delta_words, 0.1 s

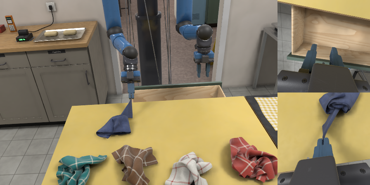R -85 675 1021, -2 72 -69, -100 -1 2, 2. L 295 658 1165, 0 99 -13, -100 1 1, 34. Base. Camera 1547, -4 54 84, 100 7 0

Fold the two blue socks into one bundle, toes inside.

R right 5 up 11 away 15 ccw 1 close 2 L right 1 up 2 away 5 tipaway 0 B500500500
